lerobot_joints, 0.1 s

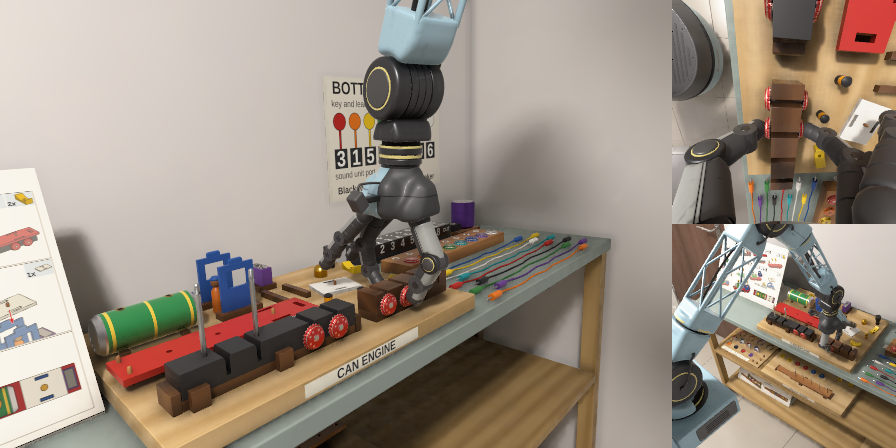R joints 4 45 0 109 2 21 -13, 704 -41 63, 8 1 -100, 99 12 8, 46, tips 0 -36 176, 30 121 160, 0 34 177, -30 121 160. Torso joints 596. Camera 229 402 280, 80 -57 -19, -59 -81 -6
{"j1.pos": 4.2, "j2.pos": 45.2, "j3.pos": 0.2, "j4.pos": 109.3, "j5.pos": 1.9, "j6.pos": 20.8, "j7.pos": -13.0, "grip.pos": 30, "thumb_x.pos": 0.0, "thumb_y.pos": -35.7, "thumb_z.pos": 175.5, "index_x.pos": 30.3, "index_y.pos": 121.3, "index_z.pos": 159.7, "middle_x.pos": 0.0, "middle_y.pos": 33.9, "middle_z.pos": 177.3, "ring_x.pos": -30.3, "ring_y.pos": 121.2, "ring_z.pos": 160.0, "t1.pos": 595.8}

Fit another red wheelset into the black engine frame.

{"j1.pos": 4.1, "j2.pos": 44.2, "j3.pos": 0.2, "j4.pos": 109.5, "j5.pos": 1.9, "j6.pos": 21.6, "j7.pos": -12.9, "grip.pos": 20, "thumb_x.pos": 0.0, "thumb_y.pos": -7.1, "thumb_z.pos": 165.5, "index_x.pos": 30.3, "index_y.pos": 113.4, "index_z.pos": 165.6, "middle_x.pos": 0.0, "middle_y.pos": -7.0, "middle_z.pos": 160.3, "ring_x.pos": -30.3, "ring_y.pos": 113.3, "ring_z.pos": 165.8, "t1.pos": 595.9}
